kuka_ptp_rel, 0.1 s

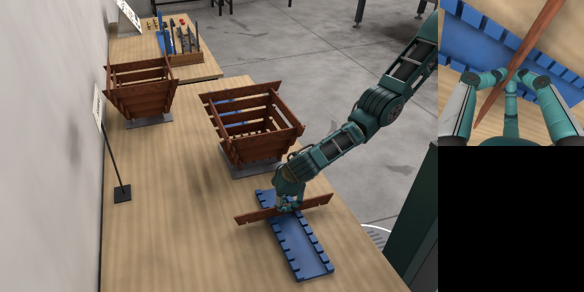R joints -105 39 37 -38 -89 -70, 24 473 53, 0 0 -100, -100 0 0, 1, tips 0 -14 152, 5 3 152, -5 3 151. Torso joints 747. Base. Camera -595 817 851, 77 -17 -62, -26 -97 -5

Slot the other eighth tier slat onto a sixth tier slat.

PTP_REL {A1 0.56, A2 -1.53, A3 7.34, A4 -0.43, A5 -4.19, A6 -4.09}
GRIP(27.8)
